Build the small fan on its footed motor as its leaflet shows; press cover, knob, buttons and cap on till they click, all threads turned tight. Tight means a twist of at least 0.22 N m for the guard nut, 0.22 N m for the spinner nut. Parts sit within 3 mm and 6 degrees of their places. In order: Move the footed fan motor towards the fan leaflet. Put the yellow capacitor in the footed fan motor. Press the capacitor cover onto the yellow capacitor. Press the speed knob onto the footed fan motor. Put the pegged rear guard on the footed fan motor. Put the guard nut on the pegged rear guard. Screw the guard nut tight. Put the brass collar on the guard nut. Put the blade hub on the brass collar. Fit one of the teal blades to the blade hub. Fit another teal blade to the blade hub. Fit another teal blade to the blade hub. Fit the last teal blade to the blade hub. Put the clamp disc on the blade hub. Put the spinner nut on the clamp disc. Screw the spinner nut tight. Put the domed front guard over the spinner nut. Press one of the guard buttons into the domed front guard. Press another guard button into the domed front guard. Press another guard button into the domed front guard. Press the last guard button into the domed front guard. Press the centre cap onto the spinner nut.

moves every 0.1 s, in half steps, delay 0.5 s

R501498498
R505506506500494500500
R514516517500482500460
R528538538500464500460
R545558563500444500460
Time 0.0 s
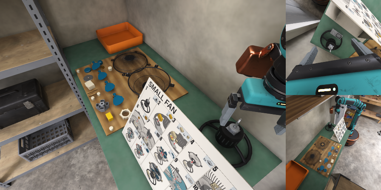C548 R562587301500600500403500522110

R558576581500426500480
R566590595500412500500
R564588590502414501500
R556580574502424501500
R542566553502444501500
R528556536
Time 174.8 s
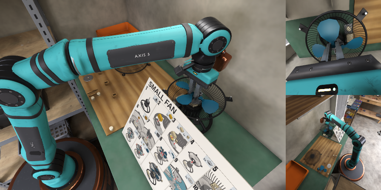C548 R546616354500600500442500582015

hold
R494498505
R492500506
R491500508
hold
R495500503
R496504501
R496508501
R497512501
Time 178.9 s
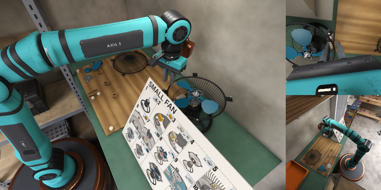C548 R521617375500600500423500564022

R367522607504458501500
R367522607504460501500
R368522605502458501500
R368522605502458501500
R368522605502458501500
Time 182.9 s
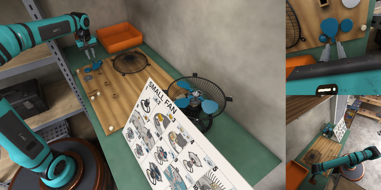C548 R412646465498600503414500449022

hold
R501498496500500500478
hold
hold
hold
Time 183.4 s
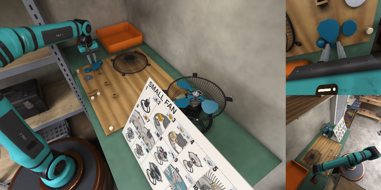C548 R412654465498600503414500449022

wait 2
R499478497
R499458496
R502430494
R507414492500502500500
R520416483500516500500
R536428474500536500500
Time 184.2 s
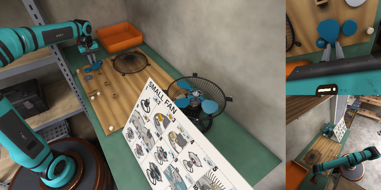C548 R412654465498600503414500448015

R563440453499564502500
R590446434499588502500
R612448418497606501500
R623448409497616501500
R626448406497622501500
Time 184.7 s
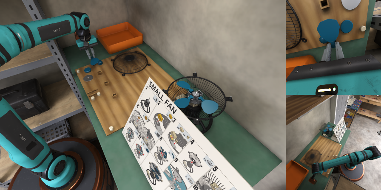C548 R413643464498600503413500450015

R629448405497622501500
R629448405497624501500
R631448405496622501500
R631446405496624501500
R629448405496624501500
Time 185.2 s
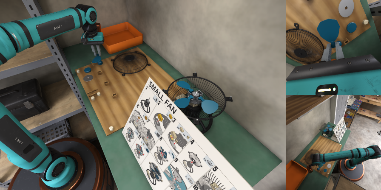C548 R430632452498600503400498504015

R623450409496624501500
R615454415497620501500
R598460428497606501500
R580468441497590501500
R569470447497570501500
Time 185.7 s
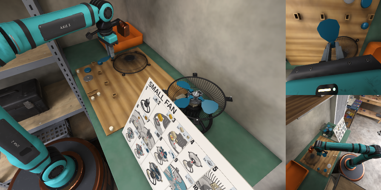C548 R455622434499600503436497577015

R571472447498556499500
R580472441498550499500
R585474437498550499500
R580480441498552499500
R571488449498556499500
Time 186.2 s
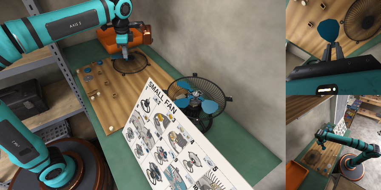C548 R476614419499600503508497600015

R571492447498570499500
R582494440498590499500
R602494423499608502500
R620498414499618502500
R630498407497620501500
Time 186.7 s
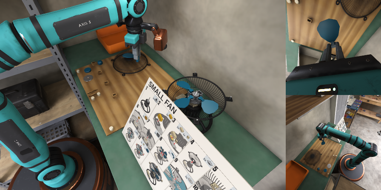C548 R492609408499600502544498590015

R633498404498622499500
R634498402498622499500
R634498402498624499500
R633498404498624499500
R628500406497622501500
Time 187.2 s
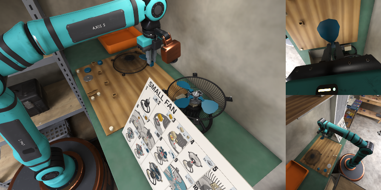C548 R509608396499600502587500549015

R610500419498612499500
R588504436498596499500
R564506451498568499500
R549512463500542500500
R531524476
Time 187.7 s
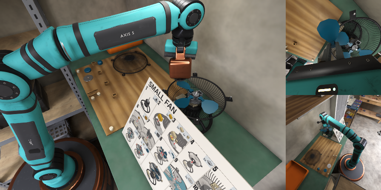C548 R535608377500600501595500469015

R517532486
R504532495
R500526500
hold
hold
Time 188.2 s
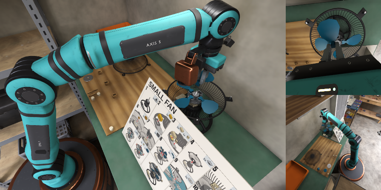C548 R553609364500600500560500420015

hold
hold
hold
hold
R496498501
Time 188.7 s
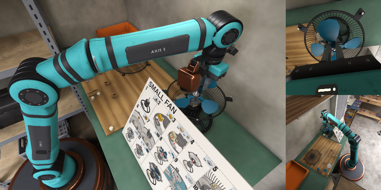C548 R556615362500600500557500418015

R493498502
hold
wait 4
R497498503
R497500503
R497504503
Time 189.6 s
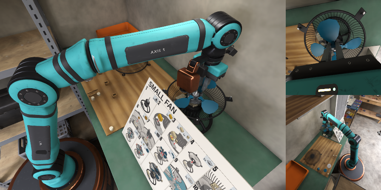C548 R555616363500600500558500418015

R497508501
R497512501
R497514501
R497514501
R498512499
R497514501
R496514501
R496512501
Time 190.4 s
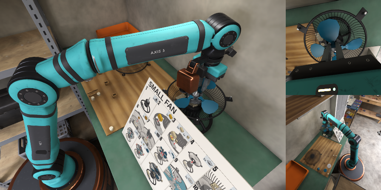C548 R555617363500600500558500418015

R496512501
hold
hold
hold
hold
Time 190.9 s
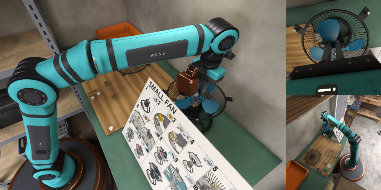C548 R555620363500600500558500418015

R498498499500500500510
hold
hold
hold
hold
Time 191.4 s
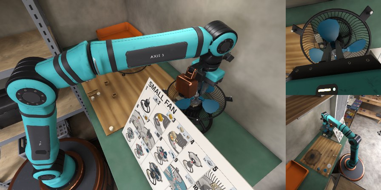C548 R555622363500600500558500418015

hold
R496480501
R493460502
R477440505500496500500
R455430509500492500500
R418434514500486500500
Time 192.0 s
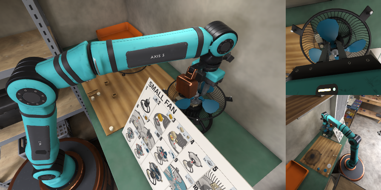C548 R555622363500600500558500418025

R385442518500482500500
R361452523500476500500
R346458529500474500540
R342468534500472500540
R342480542500472500536
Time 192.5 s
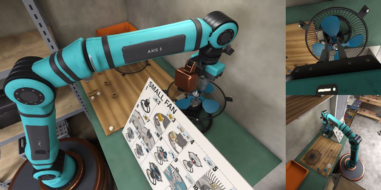C548 R552614364500600500560500420025

R343494551500472500500
R345508558500470500500
R350522563499472502500
R356534570499472502500
R359542575499472502500
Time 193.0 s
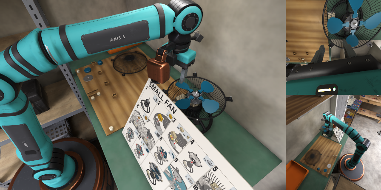C548 R525606369500600500572500430070

R362548578500472500500
R362548578500472500500
R364550577502472501500
R364550577502472501500
R364550577502472501500
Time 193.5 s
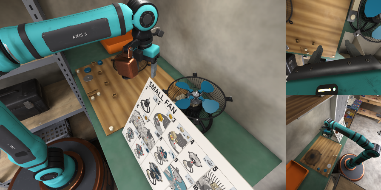C548 R496609381500600500584500445073

R364550578502472501500
R364550578501472503500
R364550578501472503500
R364550578499474502500
R364550578500474500500
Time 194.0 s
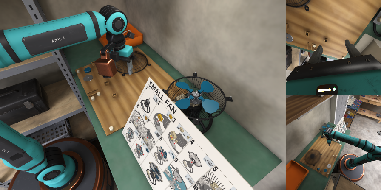C548 R470619396501600500592499462073

R364550578502472501500
R366552579502472501500
R366552577501472503500
R376554572501474503500
R390556564501476503500
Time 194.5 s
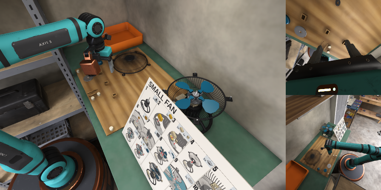C548 R444629411501600499598499480073

R418554547501482503500
R447548529
R472532514
R487516507
hold
